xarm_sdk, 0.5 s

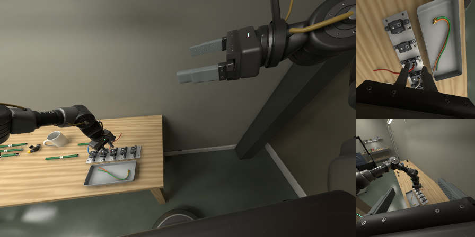R 388 -82 1526, 41 86 -29, 91 -41 7, 110. L 553 343 978, -1 -1 -100, -83 56 0, 30. Base. Head -9 47. Camera 129 -14 1628, 68 -11 -73, -16 -99 0
right.set_servo_cartesian([387.6, -82.3, 1525.6, 166.5, -72.6, 78.7])
right.set_gripper_position(850)
left.set_servo_cartesian([553.3, 342.8, 978.1, -180.0, -0.6, -123.8])
left.set_gripper_position(233)
base.move(0.0, 0.0, 0.0)
head.move(-9.1, 46.6)

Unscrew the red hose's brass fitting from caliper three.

right.set_servo_cartesian([387.6, -81.4, 1526.0, 166.4, -72.6, 78.7])
left.set_servo_cartesian([565.5, 356.0, 922.6, -180.1, 0.0, -129.8])
base.move(0.2, 0.0, 0.0)
